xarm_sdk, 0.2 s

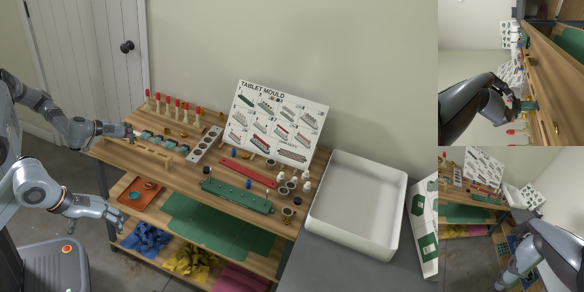R 355 -492 336, 0 0 -100, 100 0 0, 96, tips 17 -13 122, 29 106 123, 6 107 125, -18 107 121. L 521 137 121, 61 55 -57, -77 58 -27, 5, tips 15 -32 123, 25 -61 124, 6 -45 64, -14 -43 57. Base. Camera 414 -1166 1161, 28 71 -65, 95 -32 7
right.set_servo_cartesian([355.0, -492.0, 336.2, -180.0, 0.0, 90.0])
right.set_gripper_position(850)
right.move_thumb(16.8, -12.7, 121.9)
right.move_index(29.1, 106.0, 123.5)
right.move_middle(5.6, 107.0, 124.6)
right.move_ring(-18.0, 106.8, 121.1)
left.set_servo_cartesian([521.3, 137.5, 121.0, -155.1, 51.0, -107.0])
left.set_gripper_position(44)
left.move_thumb(15.5, -31.7, 123.1)
left.move_index(24.8, -61.1, 124.4)
left.move_middle(5.6, -45.3, 63.7)
left.move_ring(-13.5, -42.6, 56.7)
base.move(0.0, 0.0, 0.0)

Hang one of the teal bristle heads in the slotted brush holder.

right.set_servo_cartesian([355.1, -492.0, 336.1, -180.0, 0.0, 90.0])
left.set_servo_cartesian([521.4, 137.4, 112.9, -155.1, 50.9, -107.1])
left.set_gripper_position(0)
left.move_thumb(19.5, -46.8, 118.3)
left.move_index(23.8, -46.7, 118.8)
left.move_middle(5.6, -45.0, 64.4)
left.move_ring(-13.3, -41.8, 57.1)
